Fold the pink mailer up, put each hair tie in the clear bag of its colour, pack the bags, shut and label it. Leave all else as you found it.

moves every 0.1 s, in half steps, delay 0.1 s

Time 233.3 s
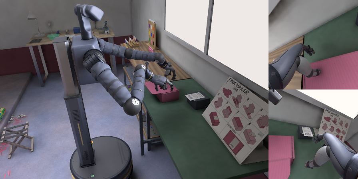C528 R542669556524596516595480477083t515498624i523597626m506596626r490540566l478539559e492649478 L560685620494600496415492448060t516491624i523415625m506415625r490460566l478461560e482642664

R502490522475478513500
R495496538479476512500 L495518499t500505501
R488504558484472512500 Lt500505501
R484508575489468513500
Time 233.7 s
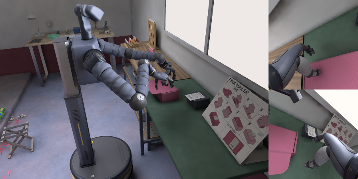C528 R541668562513599502599487497083t515498624i523597626m506596626r490540566l478539559e500648486 L560685620494600495415492448060t515490624i523415625m506415625r490460566l478461560e482642664

R477512591494466513500e531504563
R474516600498466513500e528506570 Lt499506500
R471518604498466513500e523510573 L495520499
R473520598498468513500e517510571
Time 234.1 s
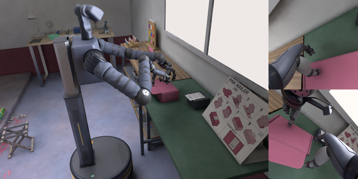C528 R535671582503600499597497523083t515498624i523597626m506596626r490540566l478539559e506649502 L560685620494600495415492448060t515490625i523415625m506415625r490460566l478461560e482642664

R480532572501476509500
R489542539500486504500
R497532514
R499512503
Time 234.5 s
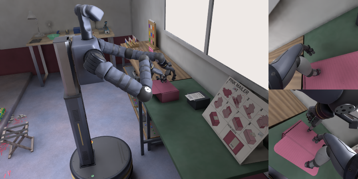C528 R531678595497600498592503538083t515498624i523597626m506596626r490540566l478539559e506652509 L560685620494600495415492448060t515490625i523415625m506415625r490460566l478461560e482642664

Lt499506500
hold
hold
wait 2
R502500499
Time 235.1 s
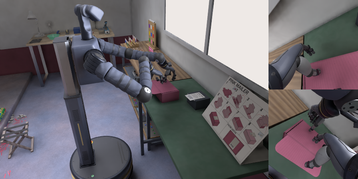C528 R531678595498600499593503538083t515498624i523597626m506596626r490540566l478539559e506652509 L560685620494600495415492448060t515490625i523415625m506415625r490460566l478461560e482642664

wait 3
R503502501t500499500
Rt500497500i500503500m500502500r500499505l501499501
Rt500494500i499506500m499505500r499502527l502497513 Lt498507499
Rt500492499i498507499m498508500r497527551l499509538
Rt500493499i498506499m498508500r496560549l493541547
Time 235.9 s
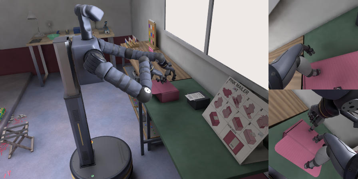C528 R532678595498600499592503538095t515492624i523603625m506601626r489542594l480536575e506652509 L560685620494600495415492448061t515491624i523415625m506415625r490460566l478461560e482642664

Rr498559529l491565529
Rr500542505
Rr501518498l498529494 Lt498506501
Rl501509496
